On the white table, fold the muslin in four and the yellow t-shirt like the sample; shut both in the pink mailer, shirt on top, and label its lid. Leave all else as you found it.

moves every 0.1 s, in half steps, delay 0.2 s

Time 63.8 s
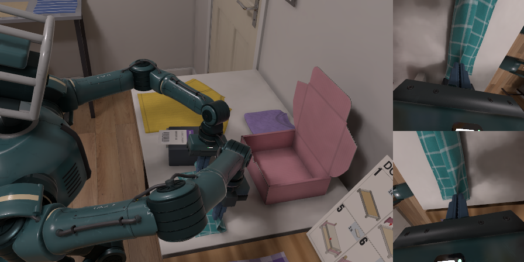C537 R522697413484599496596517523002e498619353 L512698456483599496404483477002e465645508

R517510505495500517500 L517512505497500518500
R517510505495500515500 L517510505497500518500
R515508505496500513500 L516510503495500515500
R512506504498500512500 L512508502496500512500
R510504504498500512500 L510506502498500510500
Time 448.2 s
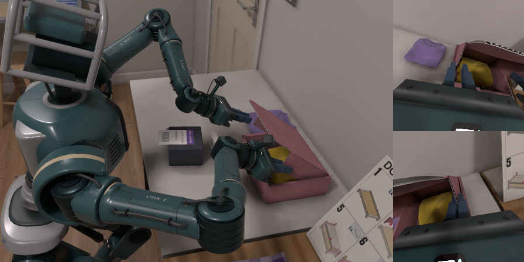C537 R574677440588544518517506402002e517635358 L549669490589541519523494403015e475617542

L491480515505512493503
L494480513505512493500e469494525
L494480513505512493500e470494523
L494480511505512493500e469498525
L496482512506512491500e472502524
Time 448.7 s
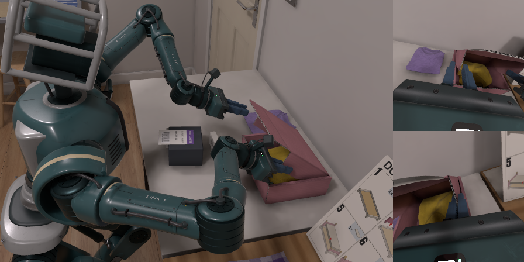C537 R574677440588544518517506402002e517635358 L547664494594534509511498401018e466615550

L498484510506516491500
L499486508508518489500
L499486506510522488500
L499486504511524486500e463532536
L499486506509526485500e459540538
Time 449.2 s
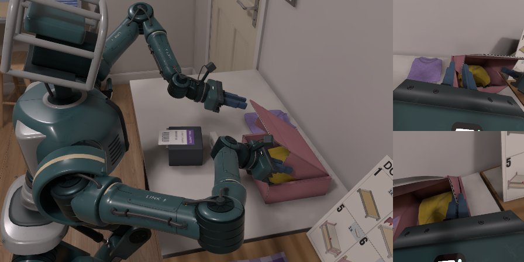C537 R574677440588544518517506402002e517635358 L546660496597526498497503400018e460617556

L499486506509526483500e460536532
L499486504511524484500e463530528
L499486504511524484500e466528523
L501486504511526486500
L501488504511526486500
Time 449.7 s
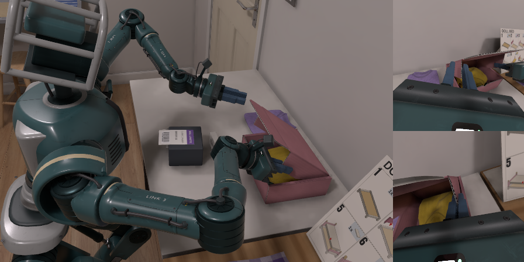C537 R574677440588544518517506402002e517635358 L546656497597513477476515404018e450625565

L499486504511526484500
L498488502511526484500
L500490502511524486500
L500494502509524485500
L500496500506520487500
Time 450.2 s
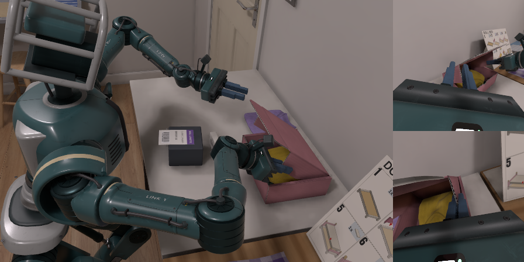C537 R574677440588544518517506402002e517635358 L546653497590503456457529415018e442634569

L498498500506516491500
L499494494506514491500
L500498498505512493500
L501498496505512493500
L501498504503508492500e497598483
